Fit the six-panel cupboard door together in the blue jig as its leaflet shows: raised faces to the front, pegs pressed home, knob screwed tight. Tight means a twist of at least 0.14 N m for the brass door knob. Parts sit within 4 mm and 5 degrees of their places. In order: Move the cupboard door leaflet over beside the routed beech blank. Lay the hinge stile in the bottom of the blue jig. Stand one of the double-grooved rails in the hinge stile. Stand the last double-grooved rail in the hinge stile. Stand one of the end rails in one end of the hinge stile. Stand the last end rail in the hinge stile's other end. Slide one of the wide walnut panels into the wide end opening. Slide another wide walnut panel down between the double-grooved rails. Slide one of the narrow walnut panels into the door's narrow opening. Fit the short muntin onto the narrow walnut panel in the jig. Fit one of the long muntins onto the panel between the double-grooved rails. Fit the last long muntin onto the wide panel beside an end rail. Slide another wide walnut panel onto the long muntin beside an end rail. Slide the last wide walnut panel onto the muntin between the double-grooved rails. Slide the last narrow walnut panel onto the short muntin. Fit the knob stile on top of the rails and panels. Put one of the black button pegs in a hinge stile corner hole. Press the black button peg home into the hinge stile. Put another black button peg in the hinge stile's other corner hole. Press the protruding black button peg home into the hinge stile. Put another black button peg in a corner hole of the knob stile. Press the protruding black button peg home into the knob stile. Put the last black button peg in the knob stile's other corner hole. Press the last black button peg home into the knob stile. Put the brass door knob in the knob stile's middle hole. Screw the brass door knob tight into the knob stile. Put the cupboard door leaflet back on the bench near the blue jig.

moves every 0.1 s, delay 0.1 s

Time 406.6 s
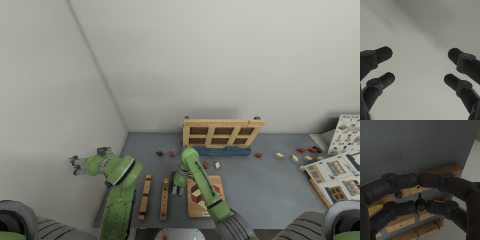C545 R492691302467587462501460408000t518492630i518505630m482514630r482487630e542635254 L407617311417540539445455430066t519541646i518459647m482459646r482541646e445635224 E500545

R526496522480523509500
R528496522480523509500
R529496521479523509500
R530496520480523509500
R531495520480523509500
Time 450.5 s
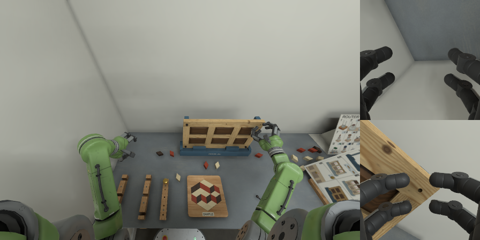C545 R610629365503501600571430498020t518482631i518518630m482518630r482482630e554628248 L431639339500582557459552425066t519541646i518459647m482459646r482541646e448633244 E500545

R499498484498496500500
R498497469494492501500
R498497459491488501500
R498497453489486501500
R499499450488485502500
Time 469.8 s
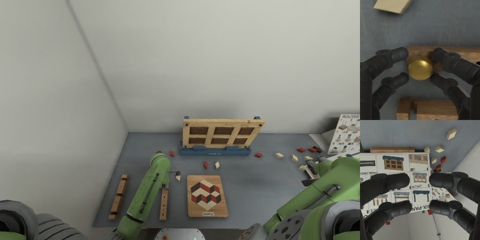C545 R635623296553579530476480595020t518482631i518518630m482518631r482482630e554625246 L476698317501600504499504400027t519521646i518479646m482479647r482521647e449637242 E500545

Lt500495500i500504500m500505500r500495500
Lt500495500i500504500m500505500r500495500
Lt500495500i500504500m500505500r500495500
Lt500495500i500504500m500505500r500495500
Lt500495500i500504500m500505500r500495500
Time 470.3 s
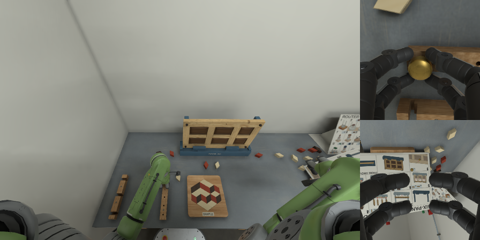C545 R635623296553579530476480595020t518482631i518518630m482518631r482482630e554625246 L476698317501600504499504400012t519513647i518485646m482486647r482514647e449637242 E500545

Lt500495500i500504500m500503500r500495500
Lt500495500i500504501m500500499r500499500
Lt500498499i500501500m500503499r500498499
Lt500495497i500507497m500510496r500492496
Lt499492495i500512494m500515494r500487494
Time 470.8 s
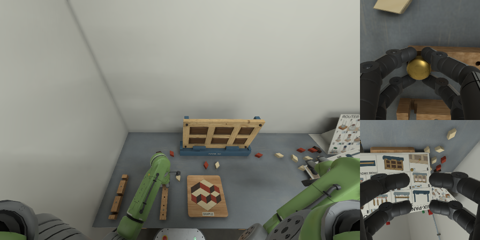C545 R635623296553579530476480595020t518482631i518518630m482518631r482482630e554625246 L476698317501600504499504400005t519508647i518488647m482488647r482510647e449637242 E500545

hold
hold
hold
L499494499t499493497m500511495r500489495
L499488499i500511495m500512495
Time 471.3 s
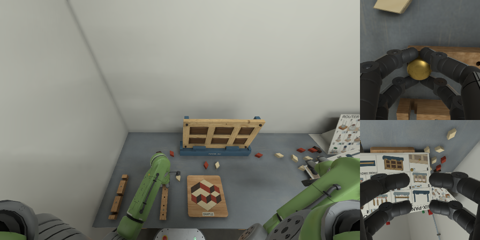C545 R635623296553579530476480595020t518482631i518518630m482518631r482482630e554625246 L476698317501600504499504400001t519507645i518490646m482492646r482508646e449637242 E500545

L500485499r500488495
L500484499500499500500
L502479500504498499500t499491496i500513494m500514494r500486494
L508473502510497497500i500514494m500515493r500486493
L520470507516496495500t499490496r500485493
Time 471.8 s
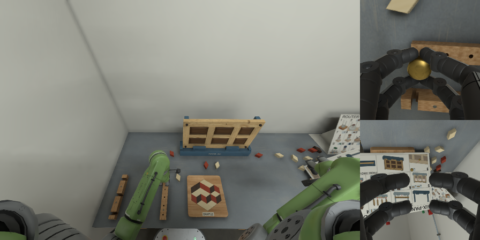C545 R635623296553579530476480595020t518482631i518518630m482518631r482482630e554625246 L477688317502600509501509400000t519506645i518490646m482493646r482507645e449635241 E500545

L531471512521495494500
L538473515522494494500
L540474517521494494500
L541474518519495494500
R500500500 L541475517518496494500
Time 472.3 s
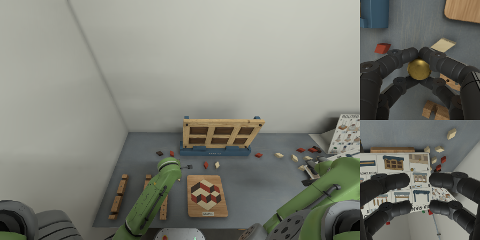C545 R635623296553579530476480595020t518482631i518518630m482518631r482482630e554625246 L495673326509589544513543411000t519506646i518490646m482493646r482506645e446636238 E500545

L541476517518496494500
L541476517518495494500
L541475517518495495500
L541475517518496495500
L541475517518496494500
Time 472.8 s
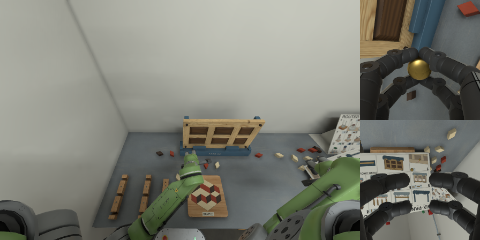C545 R635623296553579530476480595020t518482631i518518630m482518631r482482630e554625246 L517660336511570571525567430000t519506646i518490646m482493646r482506645e452638244 E500545

L541475517518495494500
L541475517518495495500
L541475517519496495500
L541475517519496495500
L540475517520495494500
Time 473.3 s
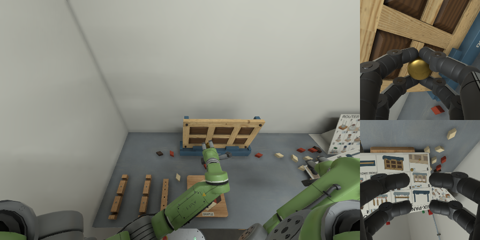C545 R635623296553579530476480595020t518482631i518518630m482518631r482482630e554625246 L539646346509542590537583458000t519506646i518490646m482493646r482506645e467638252 E500545

L540475518521494494500
L538477518522494494500
L529482515521495494500
L519488511517497495500
L508494506510498497500
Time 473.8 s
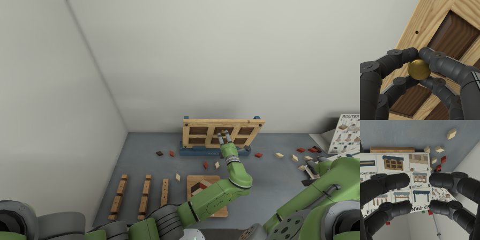C545 R635623296553579530476480595020t518482631i518518630m482518631r482482630e553625246 L558634356502506600549587494000t519506646i518490646m482493646r482506645e486634259 E500545

L501497501
hold
L498499499501501500500
hold
hold
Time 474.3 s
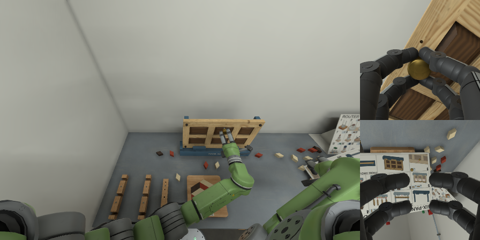C545 R635623296553579530476480595020t518482631i518518630m482518631r482482630e554625246 L560633357501500600550586500000t519506646i518490646m482493646r482506645e490633261 E500545

hold
hold
L498498498
L497498498
hold
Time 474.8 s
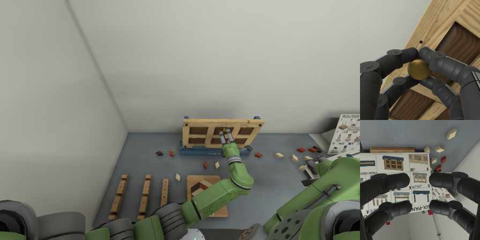C545 R635623296553579530476480595020t518482631i518518630m482518631r482482630e553625246 L559633357501500600550587500000t519506646i518490646m482493646r482506645e489633261 E500545

hold
hold
L504497503
L508495506500499500500
L509495507
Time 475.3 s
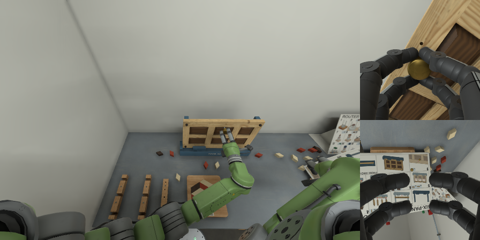C545 R635623296553579530476480595020t518482631i518518630m482518631r482482630e554625246 L561632358501499600550586500000t519506646i518490646m482493646r482506645e490633261 E500545

L507496507499500500500
L504497506
L501497505
L499499502
hold
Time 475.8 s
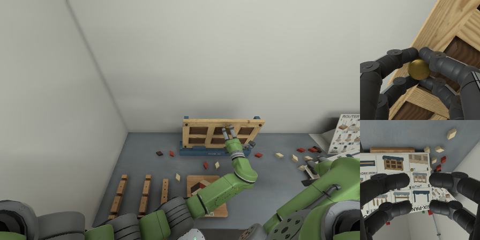C545 R635623296553579530476480595020t518482631i518518630m482518631r482482630e553625246 L564631362500500600550587500000t519506646i518490646m482493646r482506645e494629264 E500545

hold
hold
L499499501
L499499503
L499499503
L499499502
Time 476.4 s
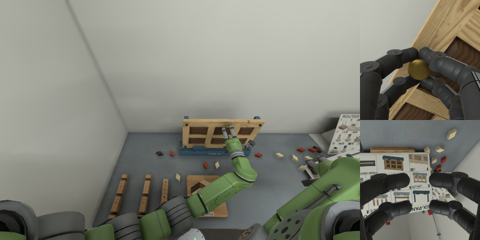C545 R635623296553579530476480595020t518482631i518518630m482518631r482482630e553625246 L564631363500500600550587500000t519506646i518490646m482493646r482506645e495629265 E500545

L499499501
hold
hold
L499500499
hold
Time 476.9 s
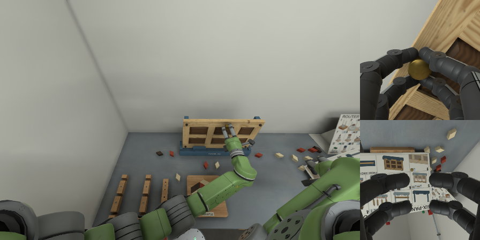C545 R635623296553579530476480595020t518482631i518518630m482518631r482482630e553625246 L564631364500500600550587500000t519506646i518490646m482493646r482506645e495628265 E500545

L499499500
L499499502
L499499503
L499499502
L499499501
hold
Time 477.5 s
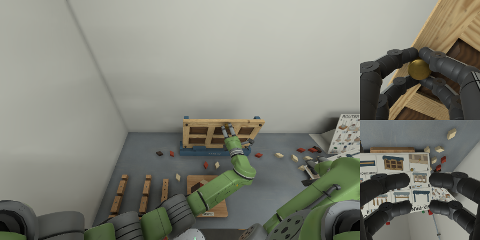C545 R635623296553579530476480595020t518482631i518518630m482518631r482482630e553625246 L564631365500500600550587500000t519506646i518490646m482493646r482506645e495628266 E500545

hold
Re503504503 L499499499500500523500
L499499499501500546500
L499499499501500556500
L499499499500500556500
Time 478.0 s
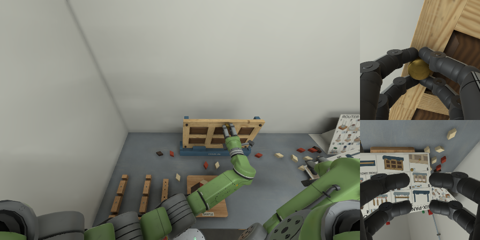C545 R635623296553579530476480595020t518482631i518518630m482518631r482482630e554627246 L564631365500500600520598500000t519505646i518490646m482493646r482506645e495627266 E500545

L499499499500500557500
L499499499500500557500
L499499499500500556500
L499499499500500556500
L499500499501500556500
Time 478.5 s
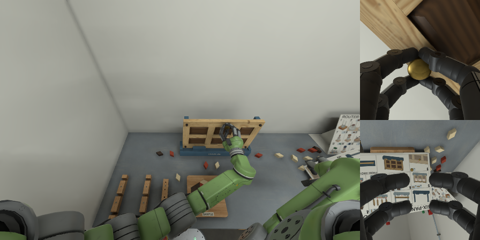C545 R635624296553579530476480595020t518482631i518518630m482518631r482482630e554627246 L564631365500500600425567500000t519505646i518490646m482493646r482506645e496624266 E500545

L499500499501500557500
L499500499500500557500i500515493m500515493
L499500499500500557500
L499500499500500556500
L499500499500500556500
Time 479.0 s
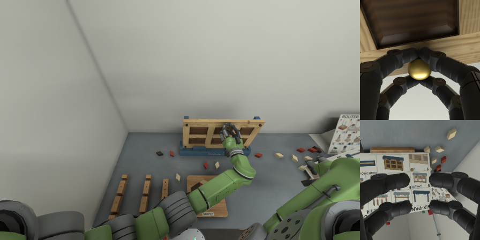C545 R635624296553579530476480595020t518482631i518518630m482518631r482482630e554627246 L564631365501500600405469501000t519506646i518491646m482494646r482506645e496620267 E500545

L499500499501500557500
L499500499501500557500
L499499499500499557500
Re500499500 L499499499500499556500e503495501
L499499500501500556500e501499501
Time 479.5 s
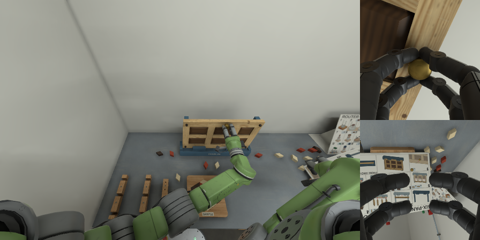C545 R635624296553579530476480595020t518482631i518518630m482518631r482482630e554627246 L564631365500500600479402500000t520506646i518491646m482494646r482506645e497614267 E500545

L498499499501500556500e500500500
L498499499500500557500e501499500
L499499499500500557500e501500500
L499499499500500556500e501500500
L499499499501500556500e501499500
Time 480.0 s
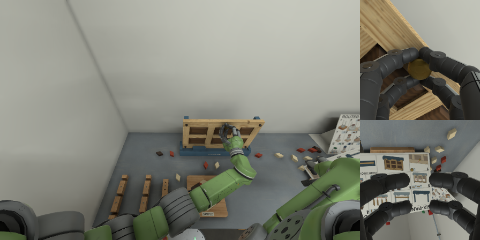C545 R635624296553579530476480595020t518482631i518518630m482518631r482482630e554626246 L564631365500500600573432500000t520506646i518491646m482494646r482506645e497614267 E500545

L499499499501500557500e501497500
L499499499500500553500e501497500
L499499499500500533500
L499499499500501512500
hold
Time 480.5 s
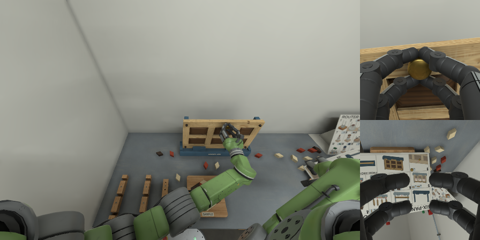C545 R635624296553579530476480595020t518482631i518518630m482518631r482482630e554626246 L564632365500500600599516500000t520505646i518491646m482494646r482506645e497614267 E500545

hold
hold
Lt499496497i500509496m500509496r500491496
Lt499505499i500500499m500497499r500503499
Lt499511501i500493501m500490501r500510501
Lt499511501i500492501m500488501r500511501
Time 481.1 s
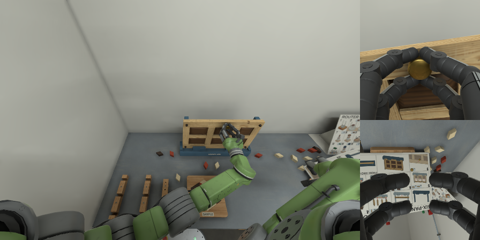C545 R635624296553579530476480595020t518482631i518518630m482518631r482482630e554626246 L564632365501500600598517499001t520507645i518490646m482493646r482507645e497614267 E500545

Lt499510502i500491502m500488502r500512502
Lt499504501i500494501r500506501
Lt500501500i500498500m500499500r500502500
L498499498500499499500t500499500i500501500r500499500
L498499498500499492500
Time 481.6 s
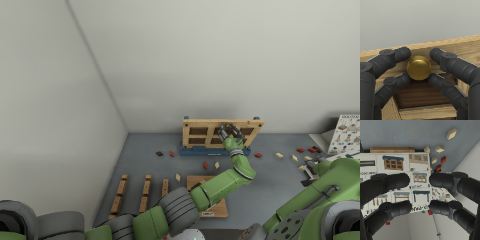C545 R635624296553579530476480595020t518482631i518518630m482518631r482482630e554626246 L564632365501500600598517499022t518519647i518481647m482481647r482519647e497614267 E500545

L498499498500500482500i500501500
L498499498500500466500m500501500
L498499498500500452500
L499498498500500446500
L499499499500500445500
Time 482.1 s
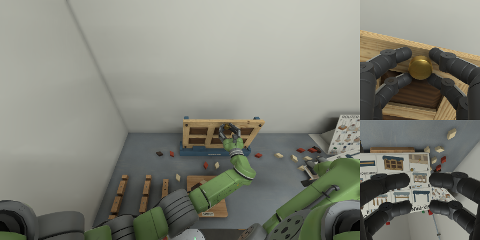C545 R635624296553579530476480595020t518482631i518518630m482518631r482482630e554626246 L564632365500500600596471500020t518518647i518482647m482482647r482518647e496617267 E500545

L499499499500500445500
L499499499500500445500
L499499499500500444500
L498499499500500445500
L498499499500500445500
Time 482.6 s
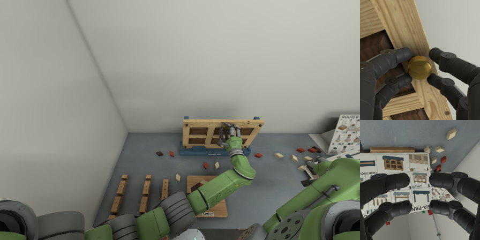C545 R635624296553579530476480595020t518482631i518518630m482518631r482482630e554626246 L564632365500500600526403500020t518518647i518482647m482483647r482518647e495623266 E500545

L499499499500500445500
L499499499500500445500
L499500498499500445500
L499499498499500444500
L499499499500500444500
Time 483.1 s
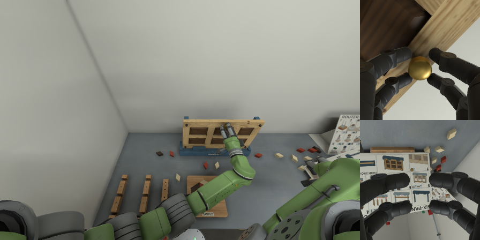C545 R635624296553579530476480595020t518482631i518518630m482518631r482482630e554626246 L564632365500500600432427500020t518518647i518482647m482483647r482518647e495627266 E500545

L498499499500500445500
L498499499500500445500
L499499499500500445500
L499499499500500445500
L499499498500500444500
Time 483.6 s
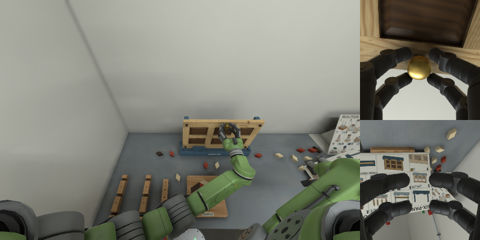C545 R635624296553579530476480595020t518482631i518518630m482518631r482482630e554626246 L564632365500500600402520500020t518518647i518482647m482483647r482518647e495630266 E500545

L499499498500500445500
L499499499500500445500
L499499499500500445500
L499499499500501445500
L499499499500501448500
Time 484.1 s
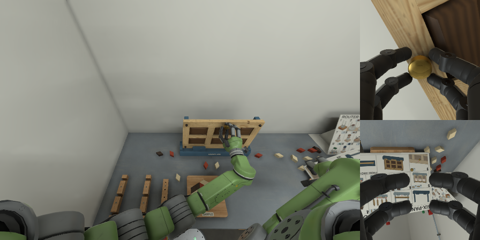C545 R635624296553579530476480595020t518482631i518518630m482518631r482482630e554626246 L564632365500500600465594500020t518518647i518482647m482483647r482518647e495631266 E500545

L498499499500500467500
L498499499500500488500
L499499499500500498500
L499499499
hold
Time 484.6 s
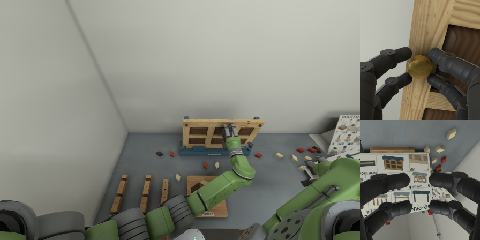C545 R635624296553579530476480595020t518482631i518518630m482518631r482482630e554626246 L564632365500500600515599500020t518518647i518482647m482483647r482518647e495632266 E500545

Lt500497500i500503500m500503500r500497500
Lt500494500i500506500m500505500r500495500
Lm500505500r500495500
Lt500494500i500506500m500505500r500495500
Lt500494500i500506500m500505500r500495500
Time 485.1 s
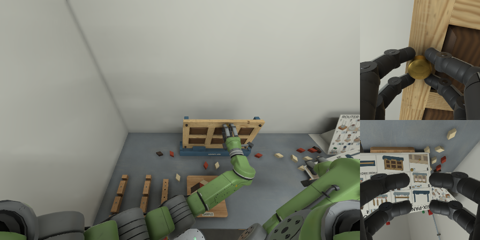C545 R635624296553579530476480595020t518482631i518518630m482518631r482482630e554626246 L564632365500500600514599500010t518512647i518487647m482487647r482513647e495632266 E500545

Lt500499500i500501500m500505500r500495500
Li500500499m500501500r500495500
Lt500495498i500507497m500506498r500495498
Lt500490496i500513495m500511495r500490495
Lt500489495i500515494m500513494r500489494
L498499498500500503500t500491496r500489495
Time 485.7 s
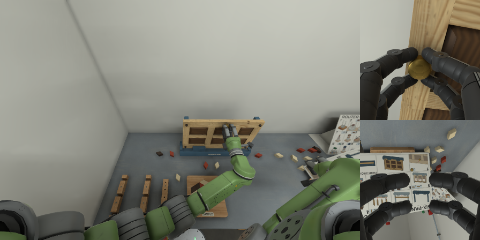C545 R635624296553579530476480595020t518482631i518518630m482518631r482482630e554626246 L564632365500500600514599500002t519508646i518490647m482491646r482508646e495632266 E500545

L498499498500500521500
L499499499500500541500
L499499499500500551500t499492497m500510496
L499500499500500553500t499491496i500515493m500511494r500488494
L499500499500500552500t499490496i500517493m500513494r500487494
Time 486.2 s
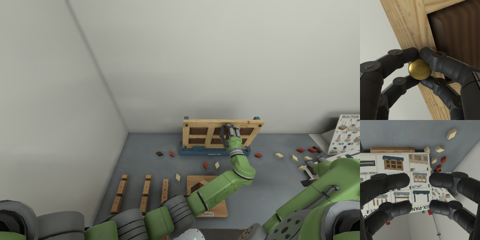C545 R635624296553579530476480595020t518482631i518518630m482518631r482482630e554626246 L564632365500500600456590500000t520506646i518491646m482493645r482507646e495631266 E500545

L499500499500500552500t499490495i500518492m500514493r500486493
L498499499501500552500
L498500499501500553500
L498499499500500553500
L499499499500500553500
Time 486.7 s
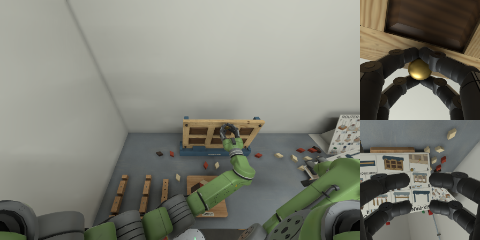C545 R635624296553579530476480595020t518482631i518518630m482518631r482482630e554626246 L564632365500500600401516500000t520505645i518492646m482494645r482507645e495630266 E500545

L498499499500500553500
L498499498501500553500
L499499498501500552500
L499499499501500552500
L499499499500500552500
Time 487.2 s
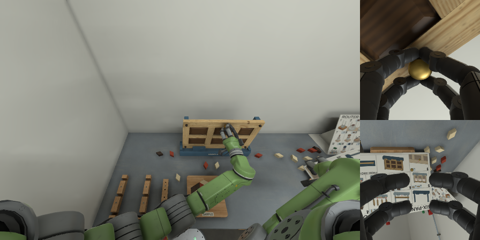C545 R635624296553579530476480595020t518482631i518518630m482518631r482482630e554626246 L564632365501500600431427500000t520505645i518492646m482494645r482507645e495628266 E500545

L498499499500499552500
L498499499501500553500e502489501
Re504504502 L499499499501500553500
L498499498500500552500
L499499498500500552500
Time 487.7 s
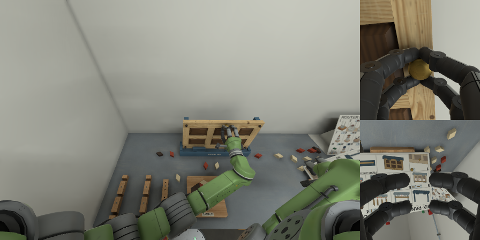C545 R635625296553579530476480595020t518482631i518518630m482518631r482482630e554627246 L564632365500500600521402500000t520505645i518492646m482494645r482507645e496624266 E500545

L499499499500500553500
L499499499501500553500
L498499499500500552500
L499499498500500552500
L499499498500500553500
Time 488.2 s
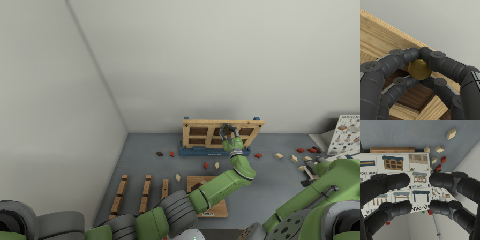C545 R635624296553579530476480595020t518482631i518518630m482518631r482482630e554628246 L564632365500500600592462500000t520505645i518492646m482494645r482507645e496620267 E500545

L499499499500501549500
L499499499500501531500
L499499499500500511500
Lt499493497i500514494m500511495r500488495
Lt499494497i500512495m500508496r500491496
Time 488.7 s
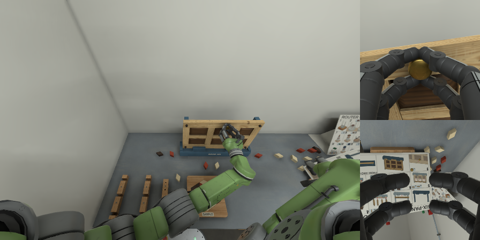C545 R635624296553579530476480595020t518482631i518518630m482518631r482482630e555628246 L564632365500500600598518500000t520505645i518492646m482494645r482507645e497616267 E500545

hold
Lt499499499i500507497m500504498r500495498
Lt499506500i500498499m500495500r500504500
Lt499511501i500492500m500490501r500509501
Lt499512501i500490500m500489501r500510501
Lt499510502i500491501m500489502r500510502
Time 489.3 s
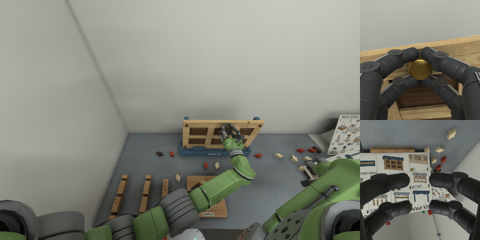C545 R635624296553579530476480595020t518482631i518518630m482518631r482482630e555628247 L564632365500500600599517500005t520510645i518490646m482490645r482510645e497616267 E500545

Lt499504501m500495501r500505501
Lt499500500i500499500m500499500r500501500
L498499498500500499500m500501500
L498499499500500492500i500501500
L499499499500500482500
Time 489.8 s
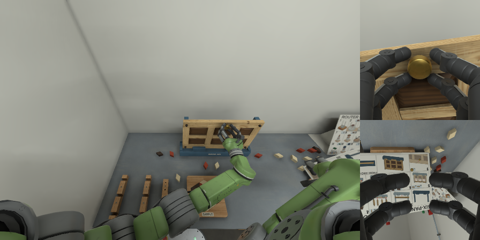C545 R635625296553579530476480595020t518482631i518518630m482518631r482482630e554628246 L564632365500500600599517500021t518518647i518482647m482482647r482518647e497616267 E500545

L499498500500500466500
L499499499500500452500
L499499499500500446500
L499499499500500445500
L498499499500500445500
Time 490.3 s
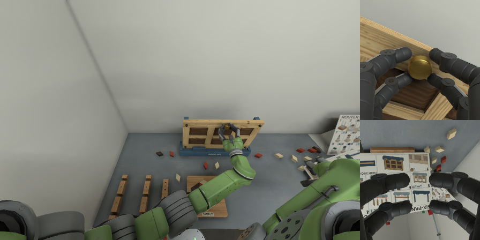C545 R635625296553579530476480595020t518482631i518518630m482518631r482482630e554628246 L564632365500500600588452500020t518518647i518482647m482482647r482518647e496620267 E500545

L498500498500500444500
L499499498500500445500
L499499499500500445500
L499499499500500445500
L499499499499500445500
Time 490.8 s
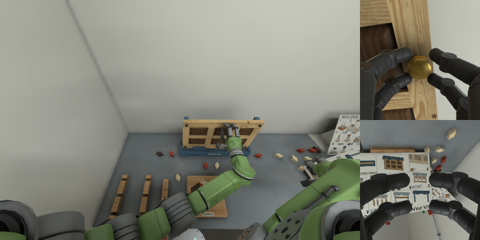C545 R635624296553579530476480595020t518482631i518518630m482518631r482482630e555628246 L564632365500500600505400500020t518518647i518482647m482482647r482518647e496625266 E500545

L499498499499500444500
L499499499500500445500
L498500499500500445500
L499499499500500445500
L499498499500500445500
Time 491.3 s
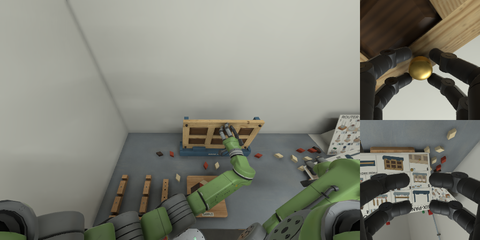C545 R635624296553579530476480595020t518482631i518518630m482518631r482482630e554628246 L564632365500500600418443500020t518518647i518482647m482482647r482518647e495628266 E500545

L499499498500500445500
L499499498500500444500
L499499499500500444500
L498499499500500445500
L498499499500500445500
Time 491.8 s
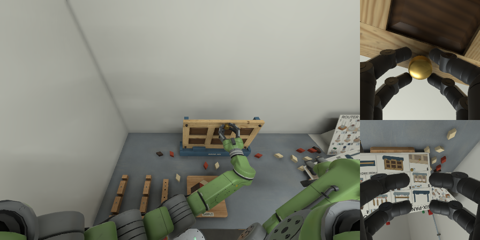C545 R635624296553579530476480595020t518482631i518518630m482518631r482482630e554628246 L564632365500500600408540500020t518518647i518482647m482482647r482518647e495630266 E500545

L499499499500501445500
L499499499500501445500
L498499499499500445500
L499499499499500448500
L499499498500500467500
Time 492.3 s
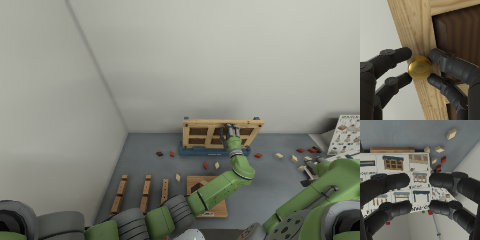C545 R635624296553579530476480595020t518482631i518518630m482518631r482482630e554628246 L564632365500500600485599500020t518518647i518482647m482482647r482518647e495632266 E500545

hold
L499500499500500498500
L499500499
hold
Lt501497500i500503500m500503500r500497500
Lt501495500i500505500m500505500r500495500
